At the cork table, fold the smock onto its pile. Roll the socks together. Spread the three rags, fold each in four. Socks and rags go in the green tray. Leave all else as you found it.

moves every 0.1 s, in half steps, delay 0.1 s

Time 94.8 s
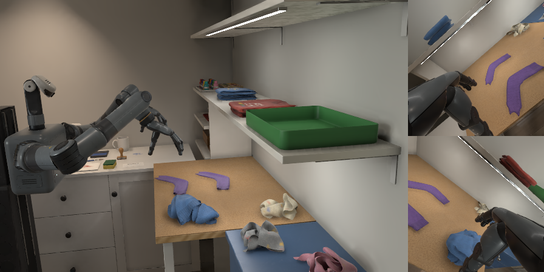C512 R456593609501600500600499506096t517487622i529606624m506607625r482607621e386576537 L430593724500600500400500494096t517513622i529394623m506393625r482393621e345600763

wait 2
Re500496498 Le498498500
L500502500
R498502500e496488496 Le492492501
Re496484494 Le488488501
Re496480494 Le488486501
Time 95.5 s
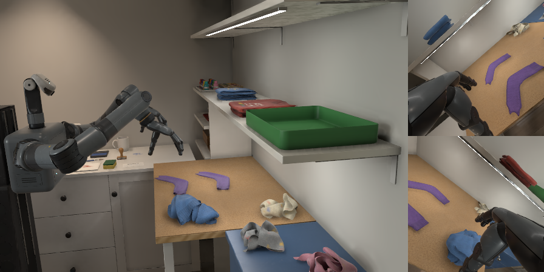C512 R456593610501600500600500506096t517487622i529606624m506607625r482607621e386574537 L430593724500600500400500494096t517513622i529394623m506393625r482393621e344599763

R500502500e496480494 Le486486499
Re496478494 Le484484499
Re496474494 Le484480499
Re494474494 L498502500e482480499
Re494474494 Le482480499
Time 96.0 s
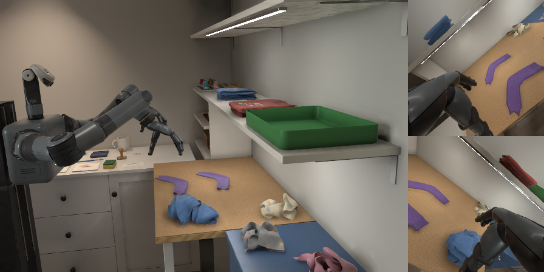C512 R456593610501600500600499506096t517487622i529606623m506607625r482607621e385568535 L430593724500600500400500494096t517513622i529394623m506393625r482393621e340594763

Re496472494 Le482478499
Re496474496 Le484476499
Re496476496 Le484478499
Re496476496 Le486480497
Re496476496 Le486478497
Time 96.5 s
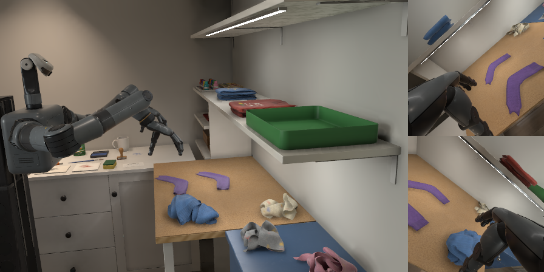C512 R456593609501600500600500506096t517487622i529606623m506607625r482607621e384561534 L430593724500600500400500494096t517513622i529394623m506393625r482393621e336588763

R498498500e498478498 Le486480497
Re498482498 L498500500e490484497
Re498486498 Le492486499
Re498490498 L500498500e496490500
R500498500 Le498496498
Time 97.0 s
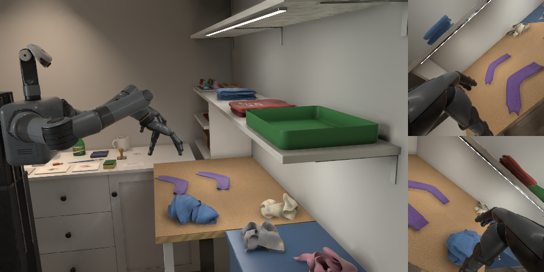C512 R456593609501600500600499506096t517487622i529606623m506607625r482607621e383555533 L430593724500600499400500494096t517513622i529394623m506393625r482393621e332584762

hold
hold
hold
hold
R503506508t500505501i499495501m500494500r500495500 L502506496500504500500t500495501i499505501m500506500r501506500
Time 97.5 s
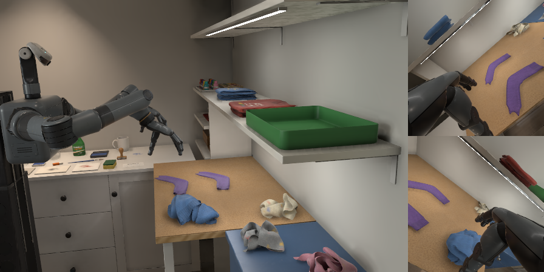C512 R456593609501600500600499506096t517487622i529606623m506607625r482607621e383554533 L430593724500600499400500494096t517513622i529394623m506393625r482393621e332583762

R505516518t500511502i499489501m500489500r501489500 L507516492500508500500t500489502i499511501m500511500r501511500
R508526529500502500500i499489501m500488500r501488500 L513526491502514500500i499511501m500512500r501512500
R511532539t500507500i499490500m500489500r501489500 L517534487502520500500t500488500i499512500m500512500r501512500
R515542549500502500500t500504500i500495500m500495500r500495500 L519544481500524500500t500489500i499512500m500512500r501512500
R516550555500502500500t500504500i500496500m500496500r500496500 L524550478498528500500t500490500i499511500m500512500r501512500
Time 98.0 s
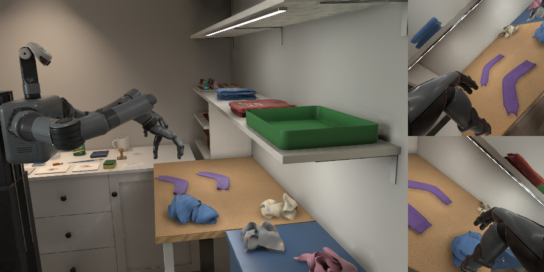C512 R458600617500600500600500505077t517499624i528592625m506593625r483593621e387557537 L433600721500600500400500507073t517499624i528409625m506408625r483408621e333584761

R518552559i500499500m500499500 L524552476500530500500t500488500i499511500m500512500r501512500
R518552559500502498500t500509501i500496500m500497500 L524552476500530500500t500488500i499510500m500511500r501510500
R516552559500504498500t500501500i500499500m500499500 L524554476500528500500i500505500m500505500r500505500
R516552559t500506500i500496500m500498500 L524554476500528498500t500498500i500504500m500504500r500503500
R516552559500502500500t500498499i500502500m500501500 L524554476500530498500t500498500r500502500
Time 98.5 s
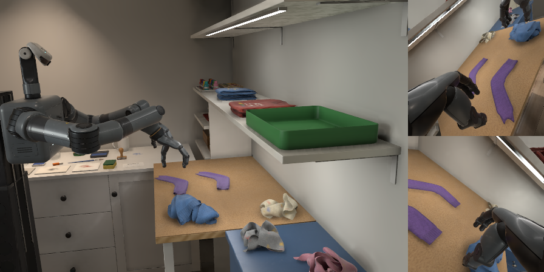C512 R463614633500600500600500502068t517505624i527588625m506590625r484590621e396564551 L440614715500600501406499534043t517483624i526423625m506423625r485423621e337589759

R516552559500502500500 L524552476500530500500t500497500i500504500m500502500
R518552559m500501500 L524552476498530500500t500499500i500501500
R518552557500502498500 L524552478500528500500t500499500i500499500
R515544549500504498500 L519546479500524500500
R511536541e503522546 L515536483500520500500i500499500
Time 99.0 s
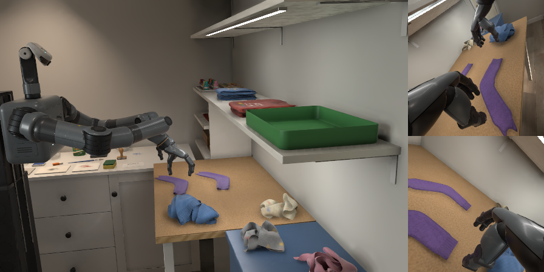C512 R468629649500600499600500500070t517504623i528590625m506590625r484590621e401571568 L447629708499600501419499559040t517482624i526425625m506425625r485425621e344593754

R508526531 L511526487500516500500
R505518520 L509518491500512498500
R503508510 L502510494
hold
hold
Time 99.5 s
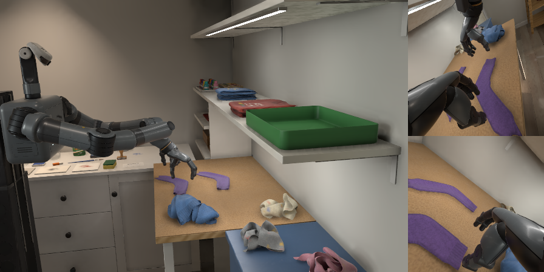C512 R470634655500600500600500499071t517504623i528590625m506590625r484590621e402574577 L449634706500600501426500568040t517481624i526425625m506425625r485425621e349595751

hold
B501500500
B507500502
B519500504
B533500507
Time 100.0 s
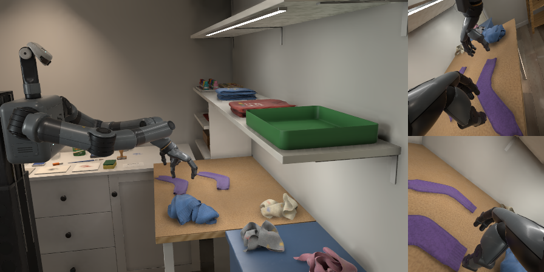C512 R471634656501600500600499500071t517503623i528590625m506590625r484590621e403574578 L450634706501600501426500567040t517481624i526425625m506425625r485425621e349595752

B544500510
B552501512
B555501513
B555501511
B551500509
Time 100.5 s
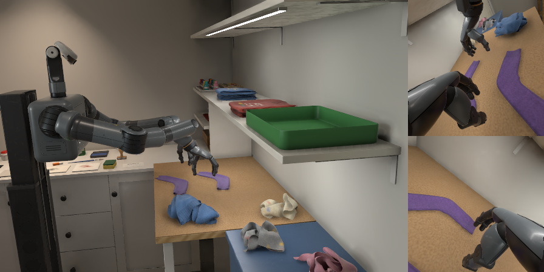C512 R498635665500600500600500504071t517503623i528590625m506590625r484590621e430574583 L475635714500600501423500564040t517481624i526425625m506425625r485425621e369595755

B544500509
B533500508
B520500505
hold
hold
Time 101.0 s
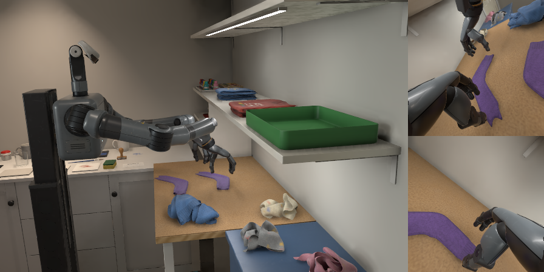C512 R516635671500600500600500506071t517503623i528590625m506590625r484590621e452574588 L492635720500600500422499562040t517481624i526425625m506425625r485425621e387595758

hold
hold
hold
hold
hold
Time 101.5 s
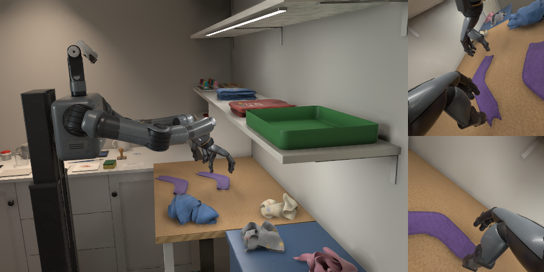C512 R515635671500600500600500506071t517503623i528590625m506590625r484590621e452574588 L491635720500600501422500562040t517481624i526425625m506425625r485425621e387595758

hold
R498506500 L500504498
R502516500500502500500 L504514498
R502524500 L506522496
R502528500500502500500 L506528494
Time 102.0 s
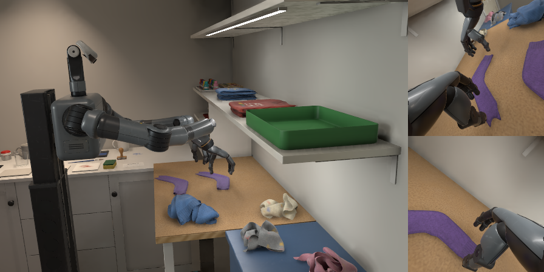C512 R515637671500600500600500505071t517503623i528590625m506590625r484590621e452575589 L491636719500600501422500562040t517481624i526425625m506425625r485425621e387595758

R502536498500504500500 L507534492
R500542498500506500500 L509538493
R500540500 L511536493
R502534500502502500500 L508532495
R502526500502502500500 L506522496
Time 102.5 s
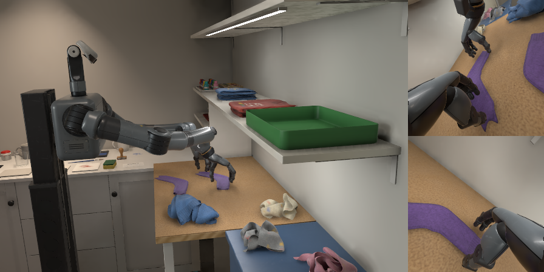C512 R515647671500600500600500502071t517503623i528590625m506590625r484590621e451578592 L493646718500600500422500562040t517481624i526425625m506425625r485425621e389599755

R500516498500502498500 L502516496
R500508500
hold
L500500500
hold
hold
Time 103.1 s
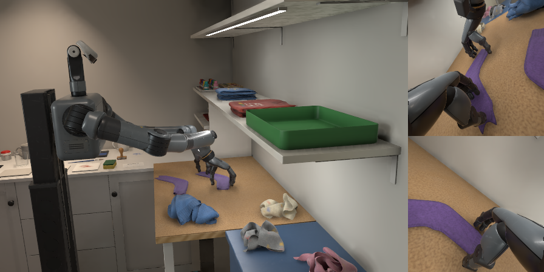C512 R515650671501600500600499501071t517503623i528590625m506590625r484590621e450580593 L494649717500600501422500562040t517481624i526425625m506425625r485425621e389600754

L500502500
R498502500 L500504500
R500506500 L498504500
R500506500 L498504500
R500504500 L500504500
R498504500 L500504500
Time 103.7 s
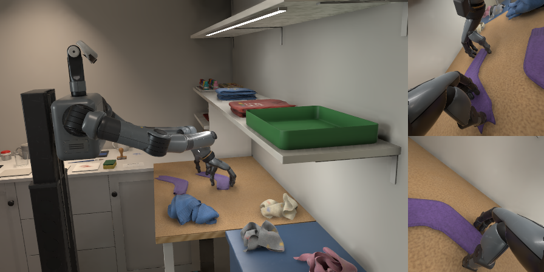C512 R516651671501600500600499501071t517503623i528590625m506590625r484590621e450580593 L494650717500600501422500562040t517481624i526425625m506425625r485425621e389600753

R498504500 L500504498
R500504500
L500502500
hold
Lm500499500
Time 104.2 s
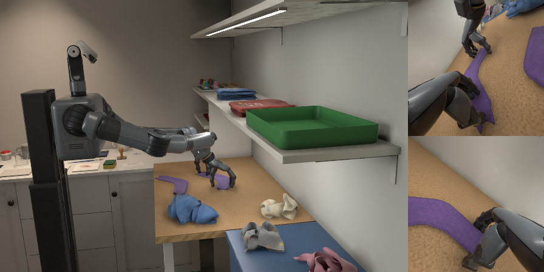C512 R515652671501600500600499501071t517503623i528590625m506590625r484590621e450581593 L494651717500600500422500562040t517481624i526425625m506425625r485425621e389601753

R500500500
Rt500504500i500498500m500497500r500497500 Lt500497500i500503500m500503500r500503500
Rt500506500i500495500m500495500r500495500 L500502500t500495500i499505500m500505500r500505500
Rt500506500 Lt500495500i499506500r500505500
Rt500506500i500495500m500495500r500495500 L500504500t500495500i499506500m500505500r500505500
Rt500505500i500495500m500495500r500495500 Lt500495500i499507500m500505500r500505500
Rt500504500i500495500m500495500r500495500 Lt500495500i499507500m500505500r500505500
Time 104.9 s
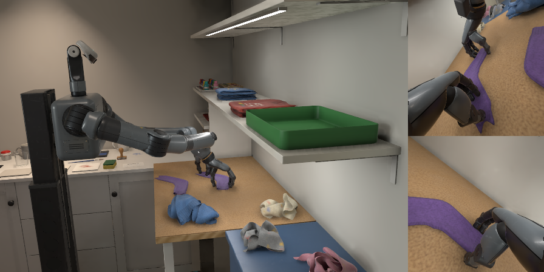C512 R515652670501600500600499501058t517511623i527584625m506585625r484584621e450581593 L494651717501600500422500562029t517476624i526429625m506431625r485431621e390601753

Rt500504500i500495500m500495500r500495500 L498506502t500495500i500503499m500505500r500505500
Rt500504500i500495500m500495500r500495500 Lt500495500m500505500r500505500
R500502500t500504500i500495500m500495500r500495500 Lt500495500m500505500r500505500
R500504500t500504500i500495500m500495500r500495500 Lt500495500m500505500r500505500
R500506500t500504500i500495500m500495500r500495500 Lt500494500i500501500m500505500r500505500
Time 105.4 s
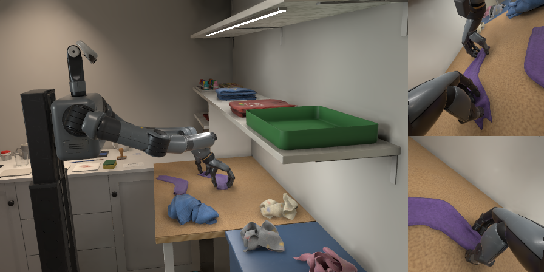C512 R515652670501600500600499501045t517516623i526577625m506578625r485576621e450581593 L494651717501600500422501562019t517470624i526430625m506438625r486439621e390601753

Ri500495500m500495500r500495500 Lt500493500m500506500r500505500
Rt500504500i499494500m500495500r500495500 Lt500493499m500506500r500506500
Rt500505500m500495500r500495500 Lt500492499m500506500r501506500
R500508500i499493500m500495500r500495500 Lt500492499m500506500r501506500
Rt500505500i499493499m500495500r500495500 L500506502m500507499r501506500
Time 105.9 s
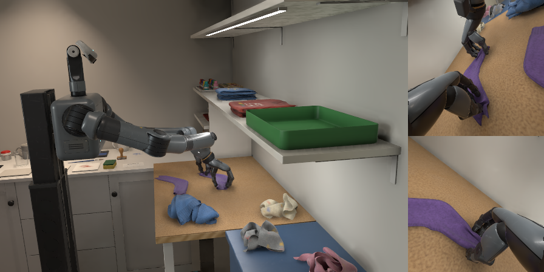C512 R516652671501600500600499501038t517518624i526574625m506571625r485570621e450581593 L494651717501600500422500562009t517463624i526430625m506445625r487446621e389601753

R498506500t500505500i499492499m500495500r500495500 Lt500494500m500502499
Rt500505500i499491499m500495500r500495500 Lt500493500
Rt500505500m500495500r500495500 Lt501492497i500505499m500505498r500496499
Rt500505500i500495500m500495500r500495500 Lt502481491i499512497m500510496
Rt500506500i500495500m500495500r500495500 Lt504471485i499518495m500514494r500497500
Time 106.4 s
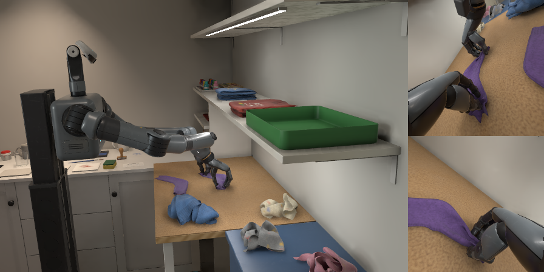C512 R515652671500600500600500501024t516523624i525564625m506562625r486561621e450581593 L494651717501600500422500562001t517458625i525433624m506446626r487450621e389601753

Rt500507500i500495500m500494500r500494500 Lt504470484i499515495m500515493
Rt500508500i500495500m500494500r501494500 Lt503473486
Rt500509499i500495500m500494500r501494500
Rt501511499i499495500m500494500r501494500
Rt501512499i499494500m500494500r501494500
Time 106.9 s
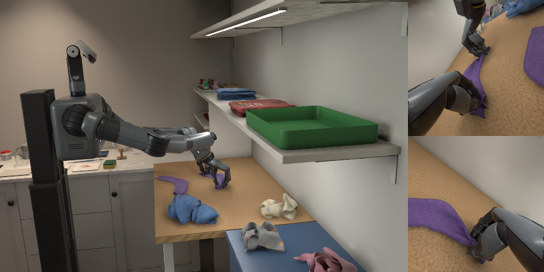C512 R515652671500600501600500501013t516526625i524557625m506554625r487553621e450581593 L494650717501600500422500562000t518453623i525439623m506446626r487448621e389601753

Rt501511499i499494500m500494499
Rt501512499i499493499
R504506498t501512498
Rt501512498i500495498
Rt501508498i500497499
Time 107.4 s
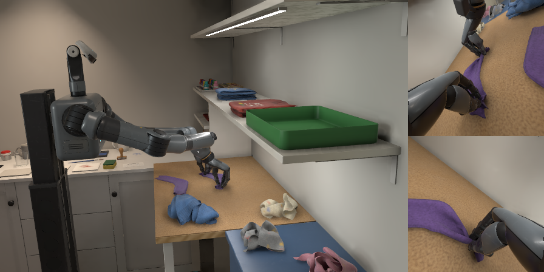C512 R515652671500600500600500501002t516532625i524551625m506549625r487547621e450581593 L494650717501600500422500562000t518453623i525439623m506447626r487448621e389601753

Rt502519494i499491497m500495497
Rt503530488i499485493m500491495
Rt505537483i498480491m500489494
hold
hold
Rt505537483
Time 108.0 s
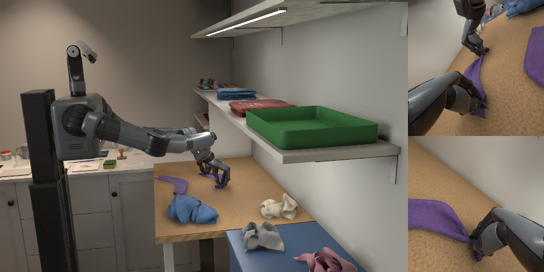C512 R515652671501600500600499501000t516534625i524549624m506550625r487547621e450581593 L494650717501600500422500562000t518453623i525439623m506447626r487448621e389601753

Rm500488494
hold
hold
hold
hold
hold
L500506502
R502508498
hold
hold
R502506498
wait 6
R498500504 L496500506
R493492510 L491492511
R487484517 L489484519
R482478527 L482478529
R473484538 L471484538
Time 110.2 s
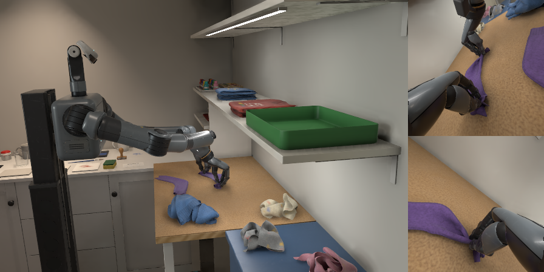C512 R514650673500600500600500501000t516535625i524549624m506550626r487547621e450580594 L493649719500600501422500562000t518453622i525439623m506448626r487448621e388600755

R467494548 L467494548
R462500552 L464500552
R464500552 L464502554
R464500552e495492544 L464500554
R462500552e498476552 L462498554
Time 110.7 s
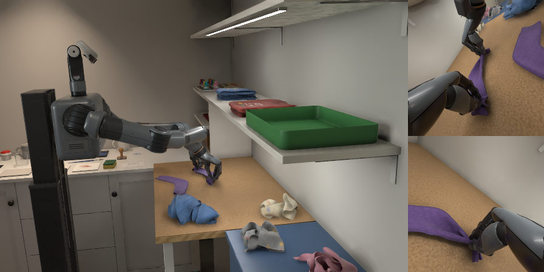C512 R506648684500600500600500501000t516535625i524549624m506550626r487547621e449579603 L485647730500600501422500562000t518453622i525439623m506448626r487448621e378596761

R462500552e496474554 L462500552
R464498552 L462500552
R464500552 L464500552
R464500552 L464500552
R464500552 L462500552
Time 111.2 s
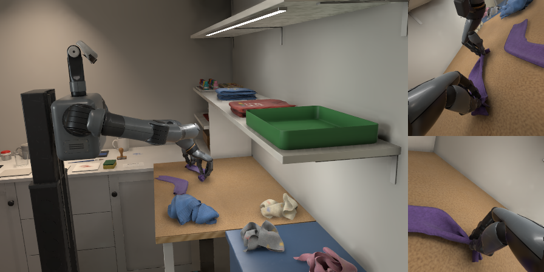C512 R495648700500600500600500501000t516535625i524549624m506549626r487547621e447575616 L474647746501600500422500562000t518453622i525439623m506448626r487448621e368591765

R462498552 L462500554
R462498552e474488554 L462500554
R465502550e470490554 L465502550
R471508542e471496548 L469510542
R478516531e473506538 L476518532
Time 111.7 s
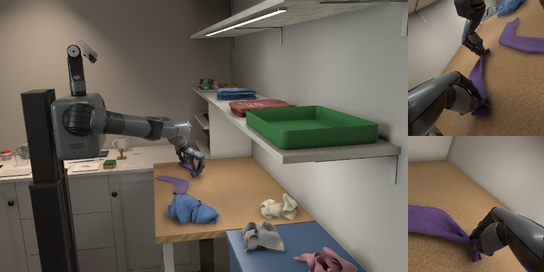C512 R485648714500600500600500501000t516535625i524549624m506549626r487547621e440574630 L464647761501600500422500562000t518453622i525439623m506448626r487448621e359586766

R487516521 L485518521
R489514513 L491514513
L495508508
R498502502500500500500
hold
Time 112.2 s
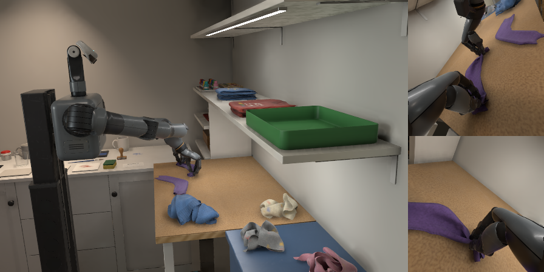C512 R482651720500600500600500501000t516535625i524549624m506549626r487547621e435575637 L460650766501600500422500562000t518453622i525439623m506448626r487448621e357587766

hold
L500500502
hold
hold
L500502500
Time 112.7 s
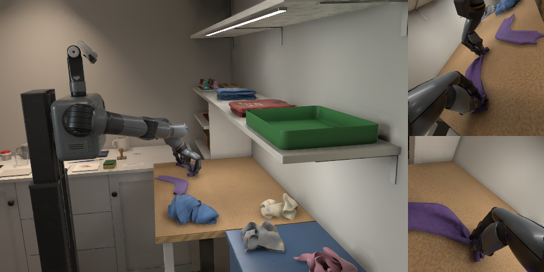C512 R481652720500600500600500501000t516535625i524549624m506549626r487547621e435575637 L460650766500600501422500562000t518453622i525439623m506448626r487448621e357587766

hold
Rt505532486i499485493m500492495r500503500 Lt502478488i499510496m500510494r500498500
Rt502510496i501508502m500510500r499515502 Lt500496496i500501499m500497498r499489501
Rt501481500i503532503m500531501r497533502 Lt499521501i501489501m500478501r498483501
Rt501466500i503535501m500541501r497534500 Lt499525502i501485502m500477500r498481500
Rt500462499i504537497m500531498r497529498 Lt498533502i501485502m500480499r499488499
Rt500479498i502525495 L502500498t499519501i501492501m500487498r499491499
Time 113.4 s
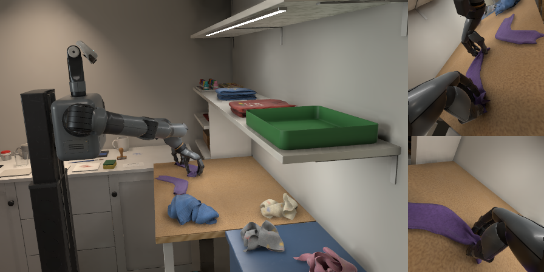C512 R481652720500600500600500501035t517522625i526572627m506576627r485576623e435575637 L460651766500600501422500562019t518466623i526430624m506432626r486433622e357587766

Rt500493499i501509498m500505498 Lt499509500i500498500m500491498r499494500
R500500498i500499500m500501500 Lm500498500
Rt500501500 Lm500502501
Rt500501500
hold
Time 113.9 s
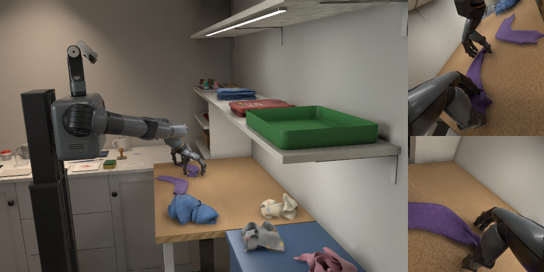C512 R481652720500600500600500501073t517502623i528591624m506591625r483591621e435575637 L460651766500600500422500562046t517484624i526423625m506421624r485423621e357587766

hold
hold
hold
R500500502
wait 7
R500488500t500501500i500499500m500499500r500499500 L498488502t500497500i500502500m500501500r500504500
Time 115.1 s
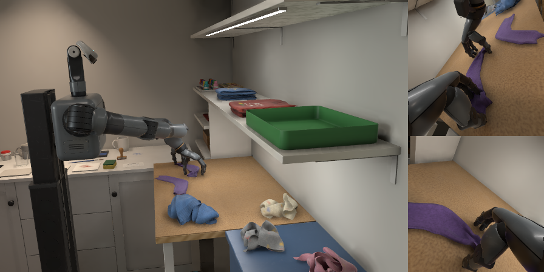C512 R481652720500600500600500501072t517502623i528591624m506591625r483591621e434575637 L460651766500600500422500562045t517484624i526423625m506422625r485423621e357587766

R500474500 L498476502t501491499i500505499m500503499r501506500
R498458500 L498460500t501485498i499508499m500505499
R496450496 L496450494t501485497i499508499m500505499r500504500
R490450477e536464466 L490452475t499505501i500497501m500500501r500497500
R483456457e546464445 L483460453m500498501
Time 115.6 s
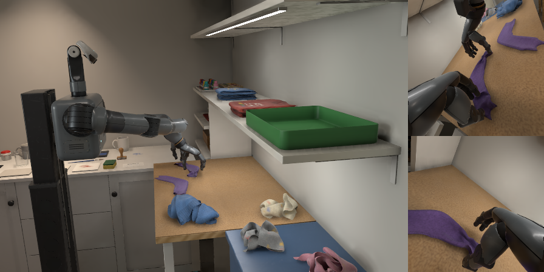C512 R481644720500600500600500501071t517503623i528590624m506590625r484590621e438571635 L460643766500600501422500562026t518471622i526430624m506427624r485429621e356583768

R480472435e547474431 L478474434
R477486422 L477486424
R475494418 L477494420498498500500
R477496418498498502500 L477496418
R479498420 L477496420
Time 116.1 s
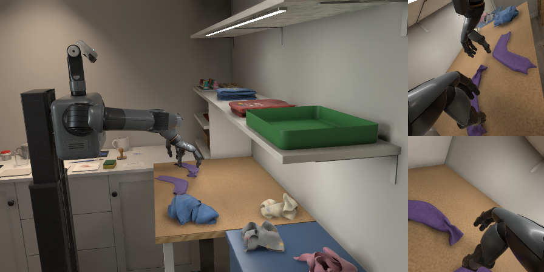C512 R476636705501600501600499501071t517503623i528590624m506590625r484590621e450563616 L454637751500600501422500562039t516481624i526425625m506425625r485425621e348579768

R479500418 L477498420
R477500418 L475498420
R477500418500500502500 L477498418500498500500
R479500418500498502500e505492424 L477498418
R481500425 L477498424e498508498
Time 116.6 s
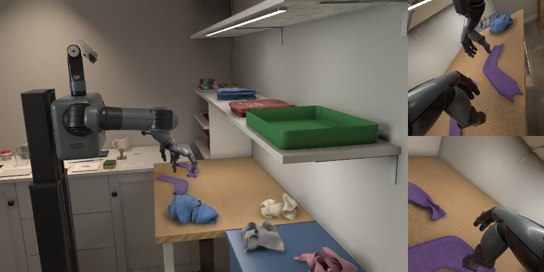C512 R470636681501600501600499502071t517503623i528590624m506590625r484590621e455559596 L447636726500600500421500561040t516481624i526425625m506425625r485425621e344579766

R486500447 L484500447
R492502471 L492500471
R495502484 L497500484e498514496
R495502484 L499502486e486576465
R495502482 L497502484500500498500e478644414
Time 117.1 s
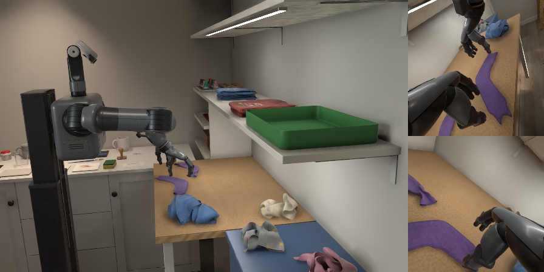C512 R466636668500600501600500503071t517503623i528590624m506590625r484590621e455557584 L443636714500600500420500561040t516481624i526425625m506425625r485425621e343582766

R495500482 L493500480500500500500e482666375
R495498482 L495500482502500500500e502652346
R495500484 L499500486e522630325
R497500486 L495502484e539600310
R499500488 L491502479500500504500e541564338
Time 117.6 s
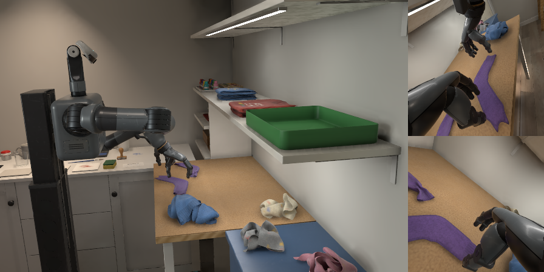C512 R465636664500600500600500503071t517503623i528590624m506590625r484590621e454557580 L443636710502600500420501560040t516481624i526425625m506425625r485425621e342620731

R499500492 L493500485500502506500e528524418
L496500496500502504500e509504479
L498500504500500500500
R500500504
L500500500
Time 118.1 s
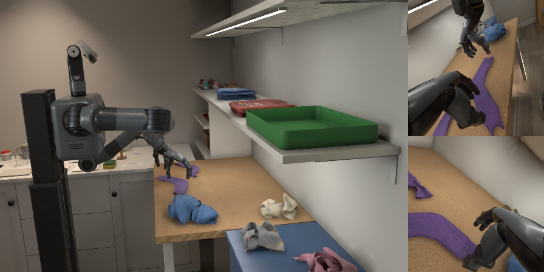C512 R464636662500600500600500503071t517503623i528590624m506590625r484590621e454556578 L441636707500600500420500561040t516481624i526425625m506425625r485425621e347628709

R500502498t500506500i499494500m500495500r500496500 L500502498t501492500i499506500m500505500r501506500
R500508496t500511500i499488500m500489500r501490500 L500508500i499511500m500511500r501511500e493498514
R500516496t500512500i499487500m500488500r501489500 L498516502i499507500m500507500r501506500e484494525
R502522494t500511500i499488500m500488500r501489500 L496524504t500495500i499506500m500506500r500505499e478492523
R503530490t500510500i499488500m500488500r501488500 L496532504t500497499i500503499m500501499e477492508
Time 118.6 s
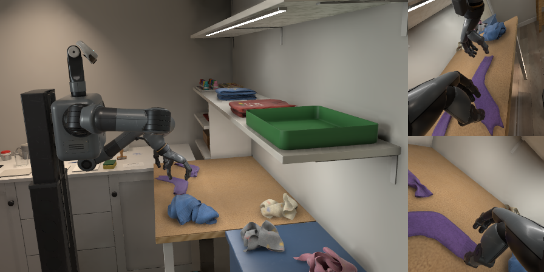C512 R465638661500600500600500503052t517512624i527580624m506581625r484582621e454557578 L441638707500600500420500560024t517474624i525433625m506433625r486433621e345628712

R501538486t500509500i499488500m500488500r501488500 L496538504t500491498i499507498m500503499r500502500e478494497
R501540486t500509500i500495500m500495500r501489499 L494540504t500499500i500501500m500501500e480494493
R501536490t500509500i500495500m500494500 L496536504502500500500t500495499i500503500m500502500e484496493
R501528492498500500500t500504499i500497499m500497499 L496528506t500503501i500497501m500500501
R500518494t500499500i500499500m500498500r500499500 L498520504
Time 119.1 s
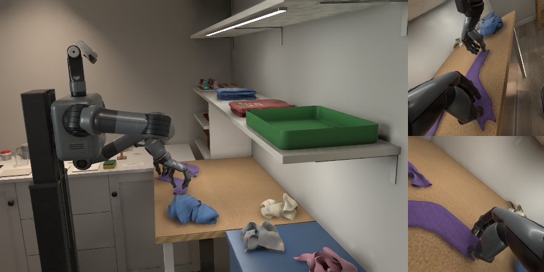C512 R465647658500600500600500503025t517526624i525567625m506568625r486565621e453562578 L440647709500600500420500561015t517469623i525438625m506436624r486435621e340626712

R500512496t500500499i500499500m500499500 L498514502i500498500
R500506498t501511497i500495499m500497499r500495500
Rt500501500i500499500m500499500r500500501
Rt500501500m500499500r500498500
Rt500504500i500497500m500498500r500497500
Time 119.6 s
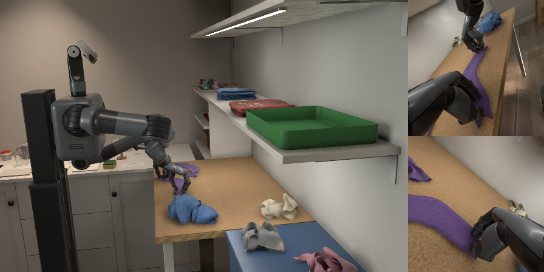C512 R465650657500600500600500503013t517533622i525562624m506563624r486562621e453563578 L440650709500600501420500561018t517470624i525436625m506436625r486435621e338626711

Rt500498501i500501500m500501500r500501500
R500502500t500501500i500499500m500499500r500498500 L500502500
R500504500t500496501i500503500m500501500r500503500 L500504500
R500504500i500502501 L498504500
R500504500r500503500 L498504500
